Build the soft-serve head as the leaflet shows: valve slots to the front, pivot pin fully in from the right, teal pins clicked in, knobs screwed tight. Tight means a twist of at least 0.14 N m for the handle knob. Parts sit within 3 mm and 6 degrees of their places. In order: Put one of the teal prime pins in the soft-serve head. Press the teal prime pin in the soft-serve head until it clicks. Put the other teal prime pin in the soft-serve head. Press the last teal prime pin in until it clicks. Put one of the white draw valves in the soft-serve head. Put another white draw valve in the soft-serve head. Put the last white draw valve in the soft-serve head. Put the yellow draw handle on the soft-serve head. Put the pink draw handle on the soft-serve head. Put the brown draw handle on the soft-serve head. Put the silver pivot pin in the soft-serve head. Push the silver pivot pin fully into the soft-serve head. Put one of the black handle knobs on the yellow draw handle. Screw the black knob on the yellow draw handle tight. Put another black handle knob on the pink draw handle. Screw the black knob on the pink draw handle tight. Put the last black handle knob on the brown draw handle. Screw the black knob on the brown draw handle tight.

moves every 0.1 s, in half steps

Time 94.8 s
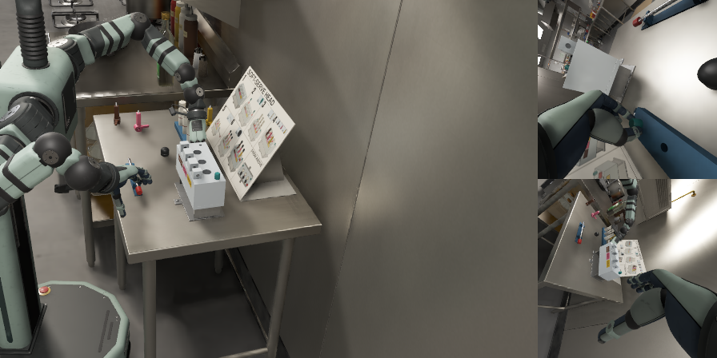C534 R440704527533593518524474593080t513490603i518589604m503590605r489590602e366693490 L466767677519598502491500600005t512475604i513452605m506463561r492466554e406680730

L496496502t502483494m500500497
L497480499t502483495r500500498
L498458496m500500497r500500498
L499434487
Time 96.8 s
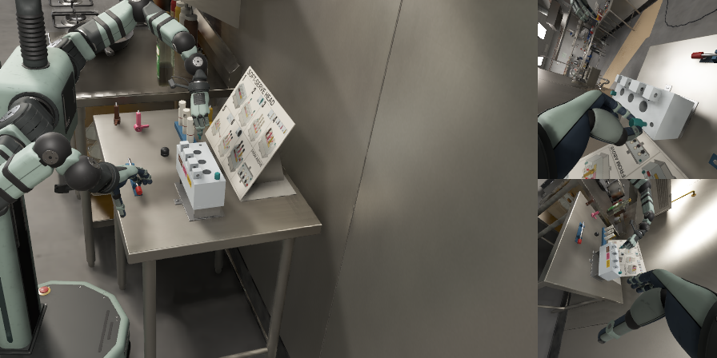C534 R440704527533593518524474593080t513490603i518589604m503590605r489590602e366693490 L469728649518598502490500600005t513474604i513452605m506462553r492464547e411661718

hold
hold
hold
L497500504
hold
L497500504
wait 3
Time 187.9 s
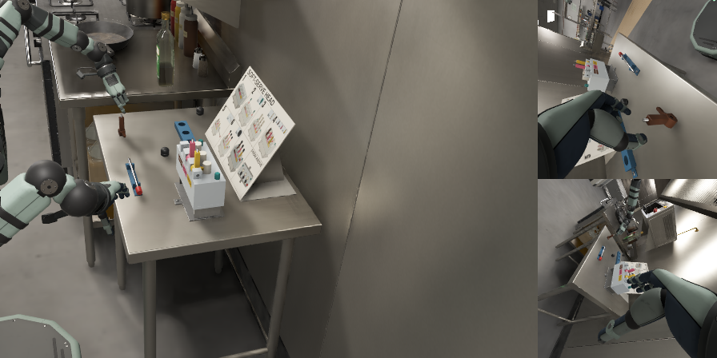C534 R433704510526593527495474596080t513490603i518589604m503590605r489590602e374693453 L394748713529594516451500587026t512487605i512434606m505464562r492466555e322663694

hold
L499498498
hold
L499498498
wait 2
L498514496500502500500t500497500i500503500
L497528495500504500500t500494500i500506500
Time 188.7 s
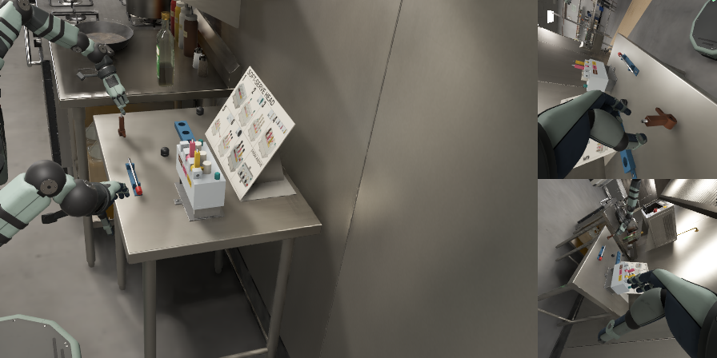C534 R433704510526593527495474596080t513490603i518589604m503590605r489590602e374693453 L394749712529594516452500588025t512487605i512435606m505464562r492466555e322664694

L498536496500504500500
L499536498t500495500i500507500
L499534498t500495500i500507500
L497528499t500495500i500507500
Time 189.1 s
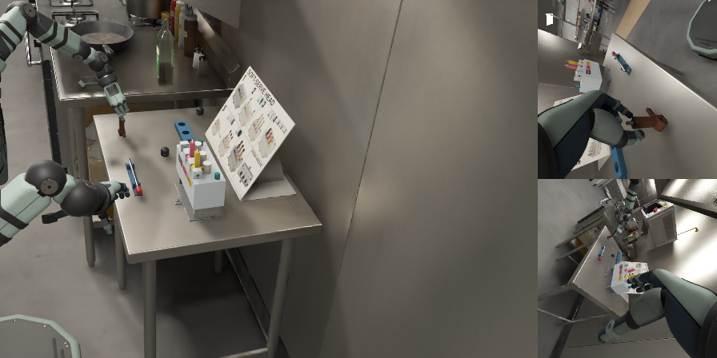C534 R433704510526593526495474596080t513490603i518589604m503590605r489590602e374693453 L394758712529594515453500588014t513480605i512443606m505464562r492466555e325668695

L497514499t500495500i501507500
Lt500495500i501507500
Lt500495500i501507500
L496500497t500495500i501507500
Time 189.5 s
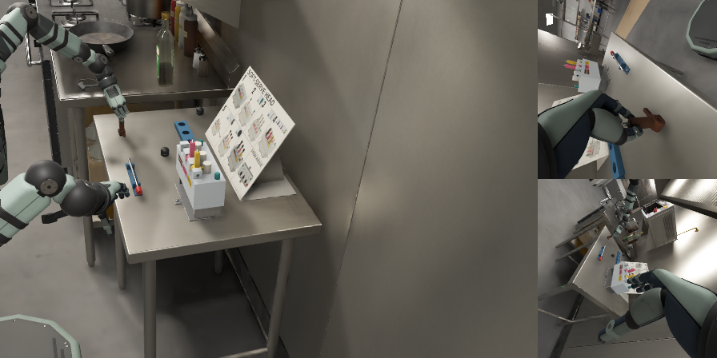C534 R433704510526593527495474596080t513490603i518589604m503590605r489590602e374693453 L394759712529594515453500588005t513475605i513450606m505464562r492466555e326670695

hold
L497500499t501495498i501506497
Lt501491497i501510496m500500498r500500498
Lt502487495i502513494m500500497
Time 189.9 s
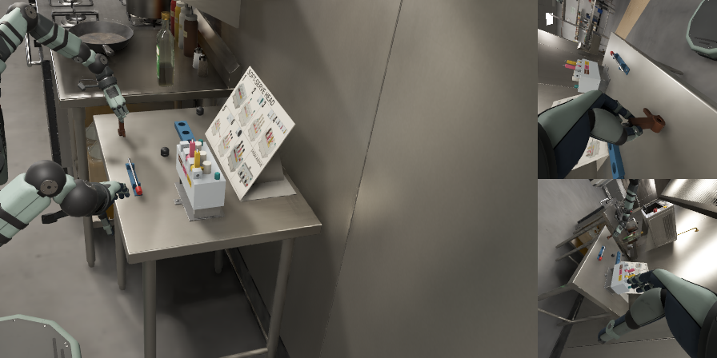C534 R433704510526593527495474596080t513490603i518589604m503590605r489590602e374693453 L394759712529594515453500588004t513474605i513452606m505464561r492466554e326670695

Lt501487496i502512495r500500497
Lm500500497
L499496498m500500497r500500498
L503482489500496500500i502512496r500500498
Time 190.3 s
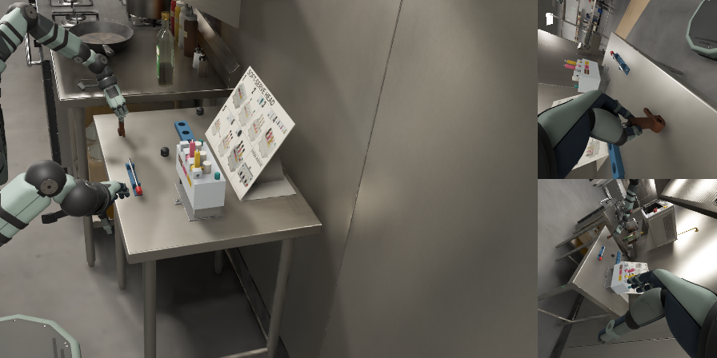C534 R433704510526593526495474596080t513490603i518589604m503590605r489590602e374693453 L394759712529594515453500588003t512474604i513453605m505464558r492466552e326669695

L513468477498490501500
L530460451498476501500m500500497r500500498
L544460426497464504500e490466490
L551458410496458505500r500500498
